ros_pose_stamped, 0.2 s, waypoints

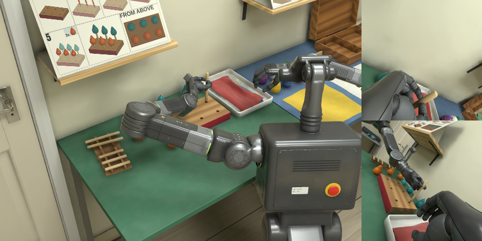R 542 55 127, 6 49 -87, 10 86 50, 26, tips 15 26 125, 21 67 126, 4 68 125, -12 68 122, -27 69 109. L 575 270 141, 53 -84 -10, -83 -54 13, 2, tips 17 -34 106, 19 -57 108, 7 -45 64, -10 -42 58, -21 -41 53. Base. Camera -870 431 1083, 78 -2 -62, -3 -100 0
right_pose: {position: {x: 0.5418, y: 0.0552, z: 0.1274}, orientation: {x: 0.057, y: 0.965, z: 0.256, w: 0.014}}
right_gripper: {position: 0.0265}
right_thumb: {thumb_x: 0.0151, thumb_y: 0.0260, thumb_z: 0.1248}
right_index: {index_x: 0.0209, index_y: 0.0674, index_z: 0.1256}
right_middle: {middle_x: 0.0040, middle_y: 0.0676, middle_z: 0.1255}
right_ring: {ring_x: -0.0125, ring_y: 0.0682, ring_z: 0.1219}
right_little: {little_x: -0.0274, little_y: 0.0694, little_z: 0.1090}
left_pose: {position: {x: 0.5752, y: 0.2700, z: 0.1412}, orientation: {x: 0.671, y: -0.315, z: 0.566, w: 0.362}}
left_gripper: {position: 0.0015}
left_thumb: {thumb_x: 0.0172, thumb_y: -0.0343, thumb_z: 0.1059}
left_index: {index_x: 0.0185, index_y: -0.0566, index_z: 0.1077}
left_middle: {middle_x: 0.0066, middle_y: -0.0451, middle_z: 0.0642}
left_ring: {ring_x: -0.0101, ring_y: -0.0422, ring_z: 0.0578}
left_little: {little_x: -0.0214, little_y: -0.0411, little_z: 0.0526}
base: {forward: 0.0000, left: 0.0000, turn_left: 0.000}

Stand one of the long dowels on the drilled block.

right_pose: {position: {x: 0.5418, y: 0.0550, z: 0.1274}, orientation: {x: 0.057, y: 0.965, z: 0.256, w: 0.014}}
right_gripper: {position: 0.0269}
right_index: {index_x: 0.0209, index_y: 0.0681, index_z: 0.1255}
right_middle: {middle_x: 0.0043, middle_y: 0.0671, middle_z: 0.1253}
right_ring: {ring_x: -0.0123, ring_y: 0.0677, ring_z: 0.1217}
right_little: {little_x: -0.0275, little_y: 0.0695, little_z: 0.1089}
left_pose: {position: {x: 0.5759, y: 0.2699, z: 0.1396}, orientation: {x: 0.671, y: -0.315, z: 0.566, w: 0.362}}
left_gripper: {position: 0.0000}
left_thumb: {thumb_x: 0.0168, thumb_y: -0.0362, thumb_z: 0.1049}
left_index: {index_x: 0.0193, index_y: -0.0522, index_z: 0.1053}
left_ring: {ring_x: -0.0105, ring_y: -0.0418, ring_z: 0.0573}
left_little: {little_x: -0.0207, little_y: -0.0402, little_z: 0.0533}
base: {forward: 0.0001, left: -0.0001, turn_left: 0.000}
